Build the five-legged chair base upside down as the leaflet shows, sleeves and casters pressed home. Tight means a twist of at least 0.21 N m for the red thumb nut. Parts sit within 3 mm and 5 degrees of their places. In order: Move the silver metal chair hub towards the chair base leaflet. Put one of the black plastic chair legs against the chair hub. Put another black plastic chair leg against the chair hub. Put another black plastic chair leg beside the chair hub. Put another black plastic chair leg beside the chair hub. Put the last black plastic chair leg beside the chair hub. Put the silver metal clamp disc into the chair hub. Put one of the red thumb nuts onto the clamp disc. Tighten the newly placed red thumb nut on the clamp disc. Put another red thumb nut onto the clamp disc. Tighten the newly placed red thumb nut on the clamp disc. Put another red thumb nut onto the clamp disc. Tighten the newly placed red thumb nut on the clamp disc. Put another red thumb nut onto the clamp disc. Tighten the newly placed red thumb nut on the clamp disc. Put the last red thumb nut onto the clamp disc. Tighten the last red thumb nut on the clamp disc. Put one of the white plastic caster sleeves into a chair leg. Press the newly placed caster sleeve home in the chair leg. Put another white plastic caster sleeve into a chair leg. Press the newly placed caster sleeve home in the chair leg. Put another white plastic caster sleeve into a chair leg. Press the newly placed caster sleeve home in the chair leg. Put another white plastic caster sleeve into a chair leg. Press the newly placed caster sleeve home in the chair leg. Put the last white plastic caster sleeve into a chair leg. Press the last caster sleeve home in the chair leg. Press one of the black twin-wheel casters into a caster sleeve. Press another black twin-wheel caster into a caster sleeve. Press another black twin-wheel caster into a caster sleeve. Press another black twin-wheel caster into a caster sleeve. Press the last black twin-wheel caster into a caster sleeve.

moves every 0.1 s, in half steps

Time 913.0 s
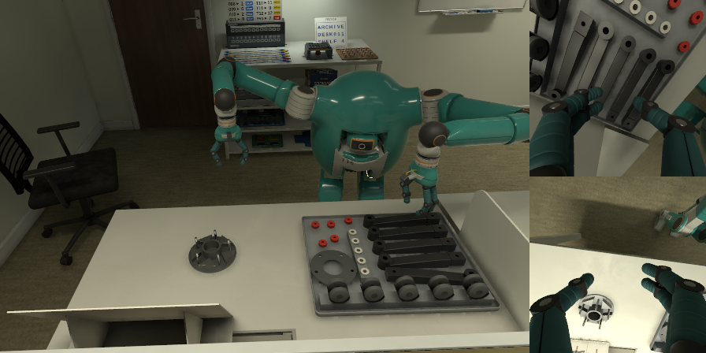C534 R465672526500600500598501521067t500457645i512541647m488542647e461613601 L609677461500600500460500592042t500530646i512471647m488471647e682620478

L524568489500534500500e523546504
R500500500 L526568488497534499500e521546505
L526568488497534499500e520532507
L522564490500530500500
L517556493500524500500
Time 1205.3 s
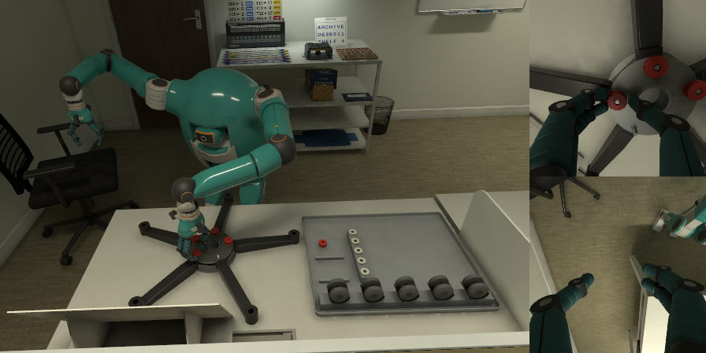C534 R318671568500600500600500505067t500457645i512541647m488542647e327612642 L442705447500600500550500586028t500524645i512479646m488479647e508635479

L498500501500398500500m500497500
L498502501500398500500
L497500499500396500500t500501500i500498500
L500500500501396502500m500499500
L500500500501398502500
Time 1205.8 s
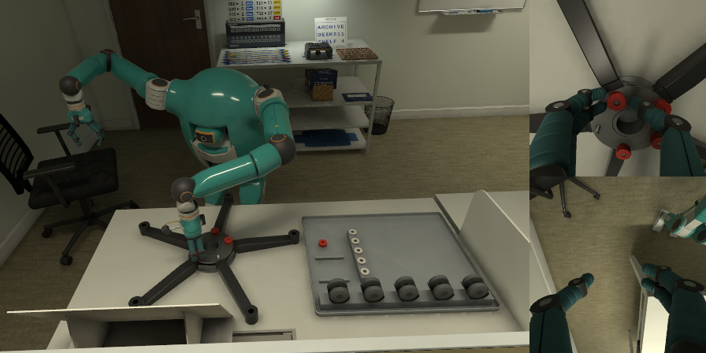C534 R318672568500600500600500505067t500457645i512541647m488542647e327612642 L442705447500600500465500594031t500525645i512476646m488477647e508635479

L500500500500398500500e497492499
L499500498500396500500
L499500498501398502500
L500500500501398502500
L500500500500396500500
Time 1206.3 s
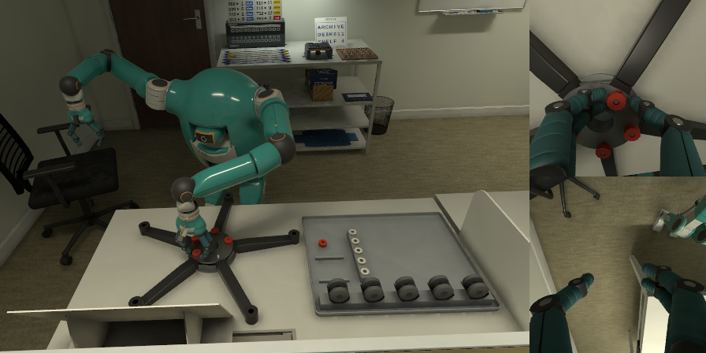C534 R318672568500600500600500505067t500457645i512541647m488542647e327612642 L442705447500600500401500515032t500525645i512476646m488476647e508634479

L500500500500396500500
L499500498500398500500
L501500497500398500500
L502500499501396502500e500492500
L500500500501396502500
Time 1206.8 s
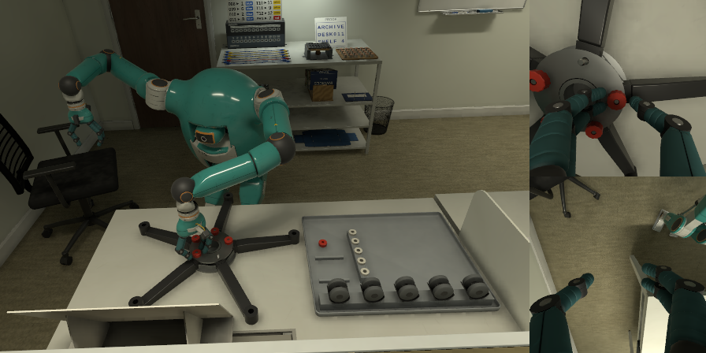C534 R318672568500600500600500505067t500457645i512541647m488542647e327612642 L442705447500600500433500426032t500525645i512476646m488476647e508634479

L500500500500396500500
L500502500500396500500
L502500499501398502500
L503500501501398502500
L503500501500396500500
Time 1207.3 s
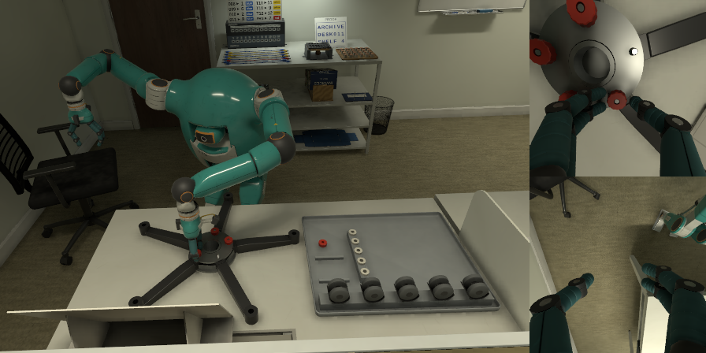C534 R318672568500600500600500505067t500457645i512541647m488542647e327612642 L442705447500600500524500403032t500525645i512476646m488476647e508633479

L500500500500396500500
L500500500501398502500e497492499
L501500502501404502500
L501500502500440500500
L500500500500478500500
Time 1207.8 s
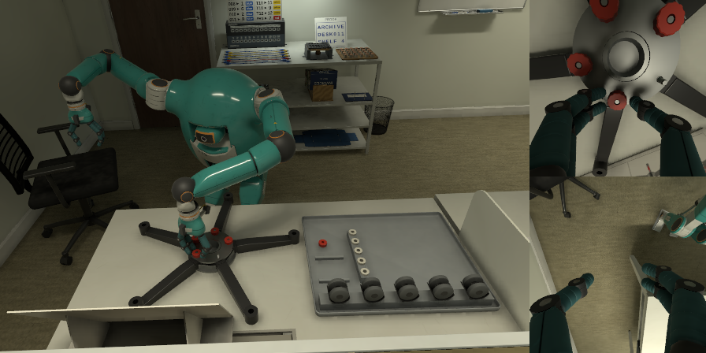C534 R318672568500600500600500505067t500457645i512541647m488542647e327612642 L442705447500600500584500446032t500525645i512476646m488476647e508632479

hold
L500500500
Lt500496500i500503500m500504500
L500500500500502500500t500495500i500504500m500505500
Li500504500m500505500
L500500500502502499500t500495500i500504500m500505500
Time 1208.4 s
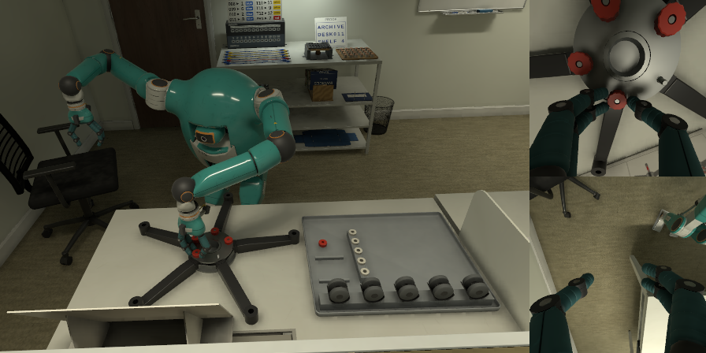C534 R318672568500600500600500505067t500457645i512541647m488542647e327612642 L442705447500600500584500446024t500521645i512480646m488481647e508632479

L500500500502504499500t500501500i500504500m500505500
L498500501500506500500t500501500i500504500m500501500
L500500500500510500500i500504501
L500500500500524500500i500505500
L500500500500542500500t500493498i500505498m500506498
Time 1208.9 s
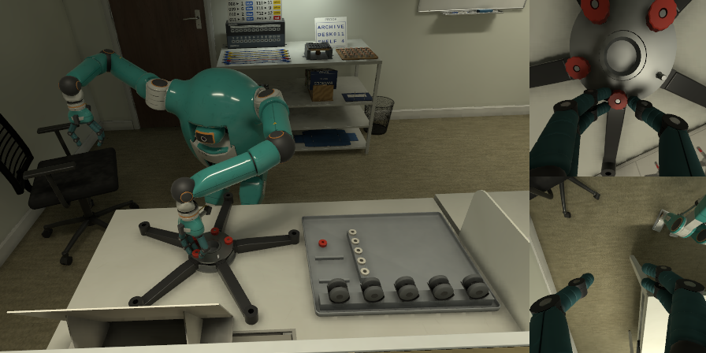C534 R318672568500600500600500505067t500457645i512541647m488542647e327612642 L442705447500600500575500434022t500522646i512483647m488482647e508632479

L500502500500570500500t500481492i500514494m500516494
L499504498500590500500t500479492i500514494m500516494
L499504498497600499500t500479490i500516493m500516493
L499504498497602499500t500476489i500519492m500519492
L499506498500602500500t500473486i500522490m500522490
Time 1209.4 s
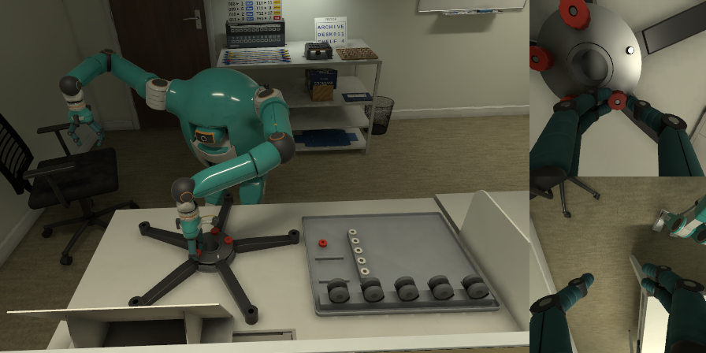C534 R318672568500600500600500505067t500457645i512541647m488542647e327612642 L442705447500600500497500400017t500519645i512484646m488485646e508634479

L499508498500602500500t500470484i500524489m500524489
L497508499499604498500t500467481i500527487m500527487e498500501
L498510501499604498500t500466480i500528486m500528486e498496501
L498512501500602500500
L498512501500604500500
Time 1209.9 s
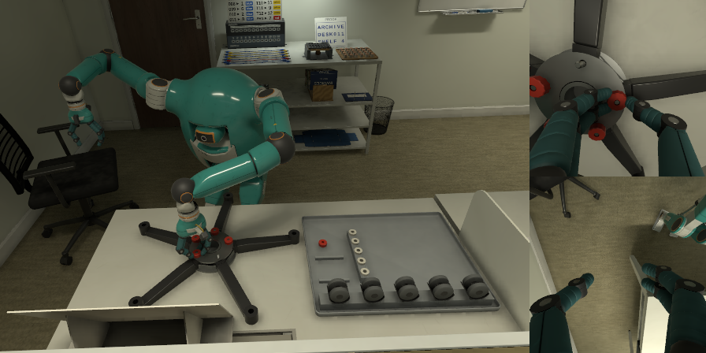C534 R318672568500600500600500505067t500457645i512541647m488542647e327612642 L442706447500600500416500446016t500518644i512484646m488485646e508634479

L500512500500604500500
L498512501500602500500
L500512500498602501500
L500512500498602501500
L500512500500604500500
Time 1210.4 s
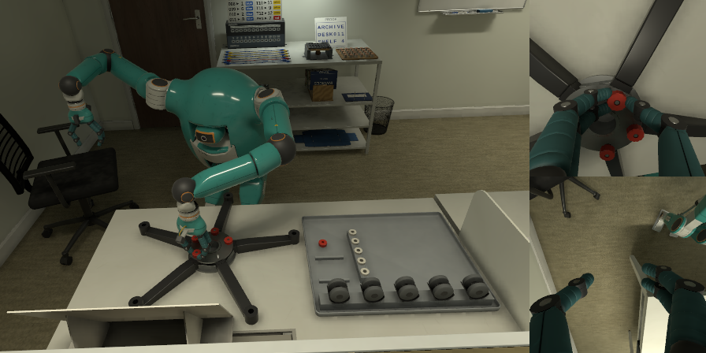C534 R318672568500600500600500505067t500457645i512541647m488542647e327612642 L442706447500600499408500539016t500518644i512484646m488485646e508635479

L500512500500596500500
L500512500500560500500
L500512500500522500500
hold
hold
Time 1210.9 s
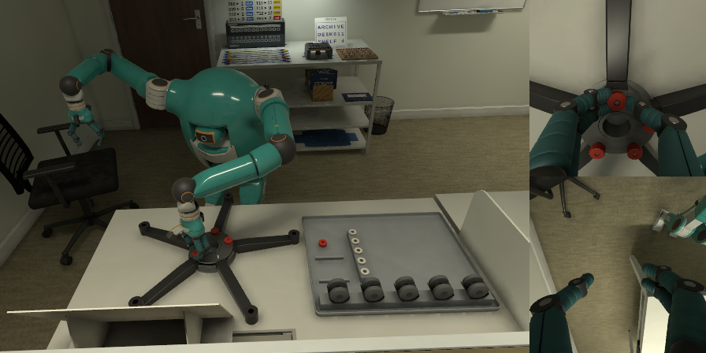C534 R318672568500600500600500505067t500457645i512541647m488542647e327612642 L442706447500600499428500570016t500518644i512484646m488485645e508635479

L500512500502516499500
L501510502502532499500
L501510502500538500500
L501508502500536500500
L501508502502524499500
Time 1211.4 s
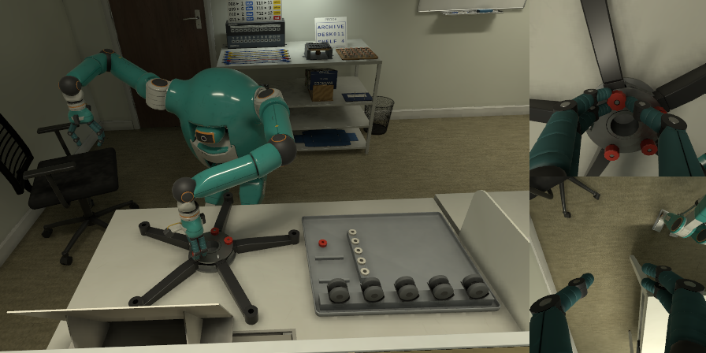C534 R318672568500600500600500505067t500457645i512541647m488542647e327612642 L442706447500600499449500586016t500518644i512484646m488485645e509635479

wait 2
Lt500474487i500522490m500522490
Lt500491497i500508498m500508498
Lt500501500i500499500m500499500
Lt500502500i500498500m500498500
Lt500503500i500497500m500497500
Lt500503500i500497500m500496500
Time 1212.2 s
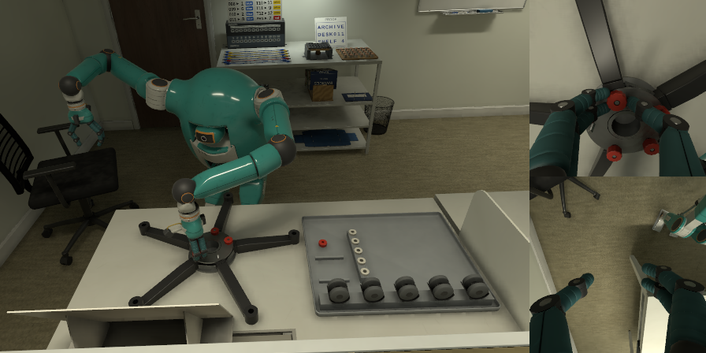C534 R318672568500600500600500505067t500457645i512541647m488542647e327612642 L442706447500600500451500587022t500521644i512481646m488483646e508636479

Lt500507500i500492500m500491500
Lt500505501i500491501m500490501
Lt500505501i500494500m500490501
Li500498500m500492501
Lt500503501
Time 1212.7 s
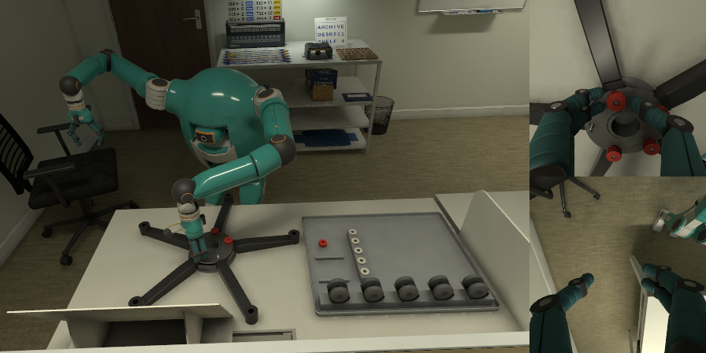C534 R318672568500600500600500505067t500457645i512541647m488542647e327612642 L442706448500600500451500587036t500527645i512473646m488473646e508636479

L500500500
L500496500t500497499i500503499m500503500
Lt500490498i500507499m500508499
L499496498t500485495i500511497m500513497
L500488500t500503501i500498501m500500501
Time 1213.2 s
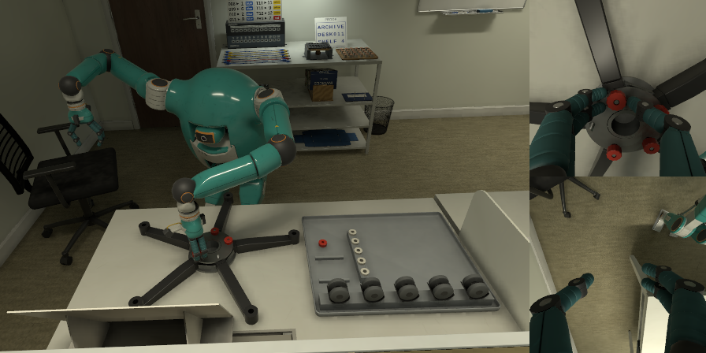C534 R318672568500600500600500505067t500457645i512541647m488542647e327612642 L442706448500600500451500587024t500520643i512479645m488478645e508635479

L500476500t500508502
L500464500t500510503i500493502m500494502
L500464500t500504501i500497500
L500478500t500501500
Lt500499500
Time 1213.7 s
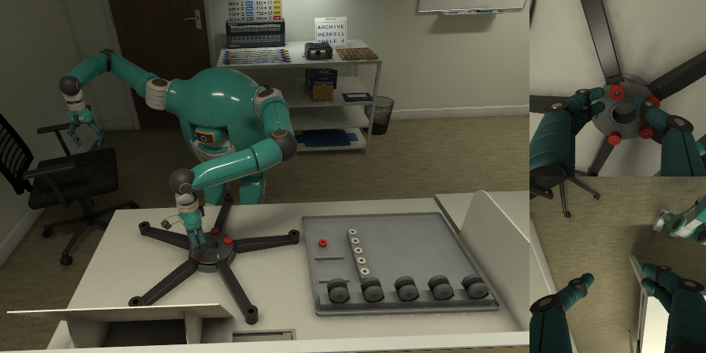C534 R318672568500600500600500505067t500457645i512541647m488542647e327612642 L442698447500600500451500587037t500528646i512474646m488474647e509632480

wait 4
L500502500
hold
hold
hold
L513498502500490500500e515488503
L527496504500480500500
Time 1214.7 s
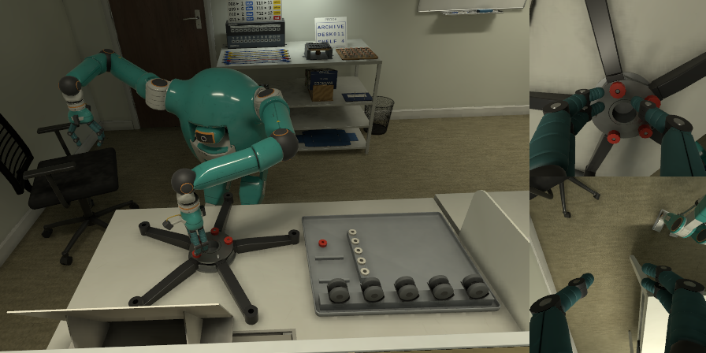C534 R318672568500600500600500505067t500457645i512541647m488542647e327612642 L444698448500600500447500585036t500527646i512474646m488474647e510631480

L538492507500472500500
L546492509500466500500
L549492507500462500500
L549492507501462502500
L548492508501462502500
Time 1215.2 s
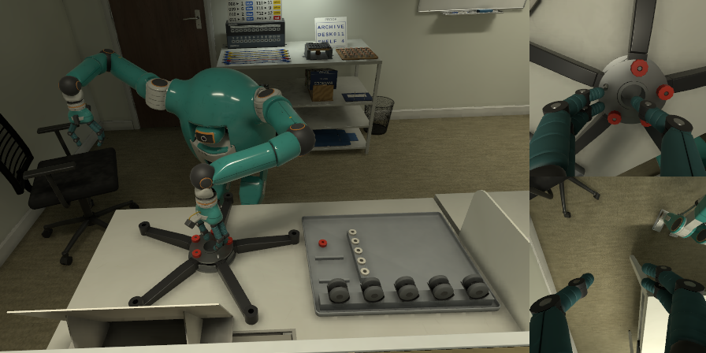C534 R318672568500600500600500505067t500457645i512541647m488542647e327612642 L457696450499600500422500562036t500527646i512474646m488474647e522628482

L548490508500462500500
L548490508500464500500
L550492509500464500500
L550492509502462499500
L549492507502462499500
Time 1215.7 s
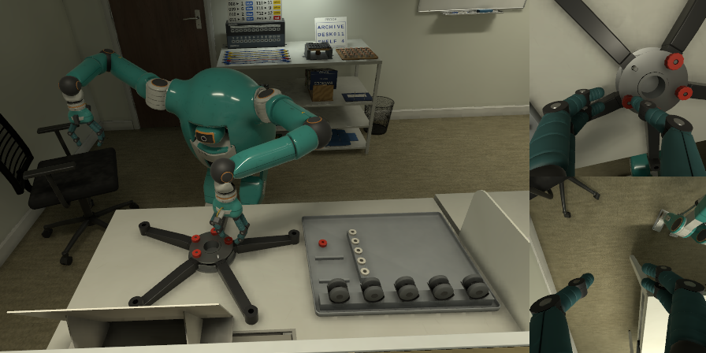C534 R318672568500600500600500505067t500457645i512541647m488542647e327612642 L470693452500600500405500530036t500527646i512474646m488474647e535625487

L548494508500462500500
L548496508500462500500
L549496507500464500500
L549496507500464500500
L550498509502462499500
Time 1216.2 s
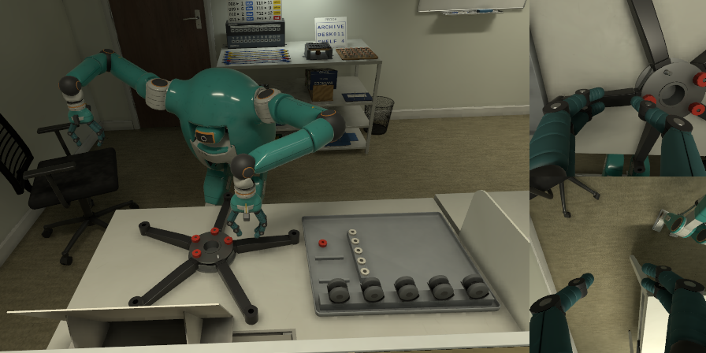C534 R318672568500600500600500505067t500457645i512541647m488542647e327612642 L484692455500600499400500495036t500527646i512474646m488474647e546623493

L549500510502462499500
L549500507500462500500
L549500507500464500500
L549502510500464500500e530484529
L549502510500462500500
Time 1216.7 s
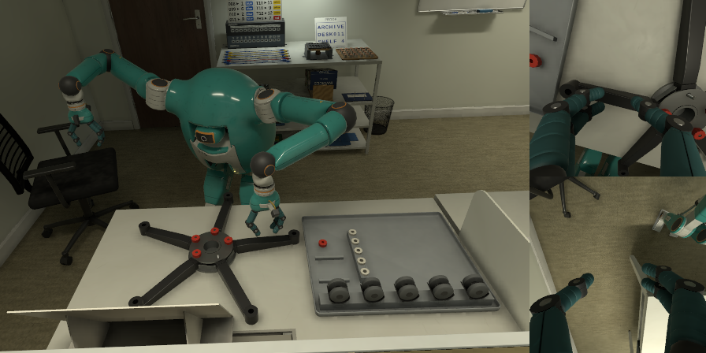C534 R318672568500600500600500505067t500457645i512541647m488542647e327612642 L497692457500600499409500460036t500527646i512474646m488474647e555620501

L549502507500462500500
L549506507500462500500
L549508507500462500500
L549508507500462500500
L548508508500464500500
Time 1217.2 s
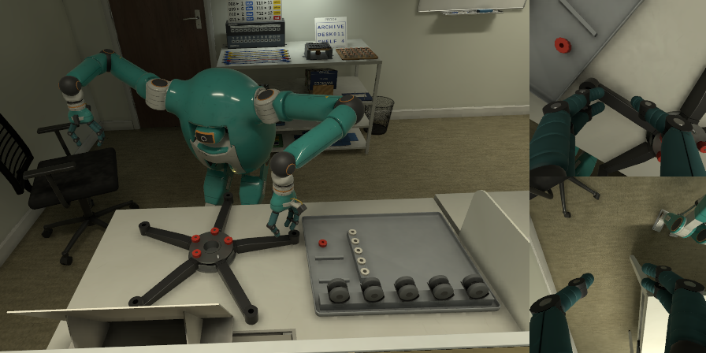C534 R318672568500600500600500505067t500457645i512541647m488542647e327612642 L511694459500600499429500429036t500527646i512474646m488474647e562618509

L549508510500464500500
L550510509502462499500
L549512507501462502500
L549512507500462500500
L549510510500464500500
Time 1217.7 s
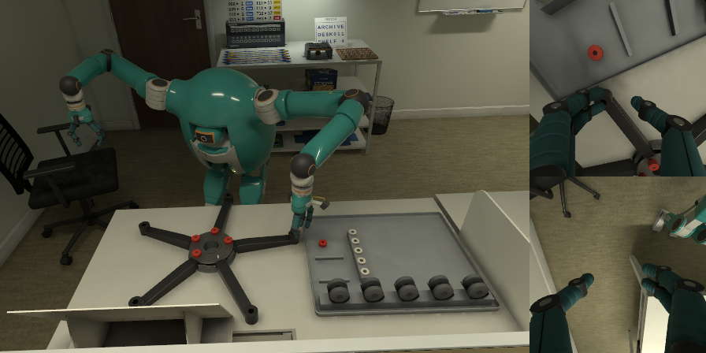C534 R318672568500600500600500505067t500457645i512541647m488542647e327612642 L525697462501600500459500409036t500527646i512474646m488474647e568617517

L548510508500464500500
L549510507500462500500
L549512507500462500500
L548512508500464500500
L543514508500468500500
